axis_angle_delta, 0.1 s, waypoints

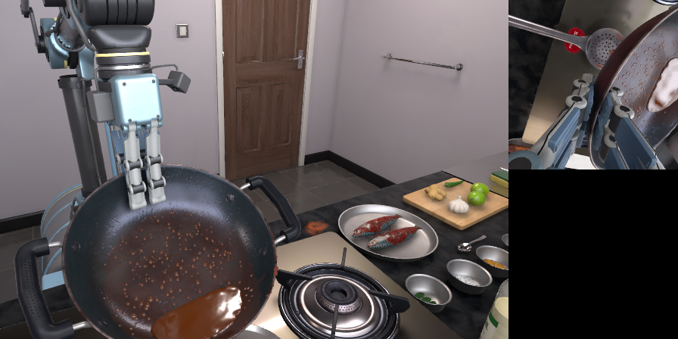R 788 32 345, 11 0 -99, 98 14 11, 8. Camera 1246 -51 582, -79 45 -42, 49 87 2

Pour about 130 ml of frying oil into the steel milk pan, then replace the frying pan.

position: 0.1 2.6 0.3; rotation: 0.00 -1.00 0.06 0.9; gripper: 0.0
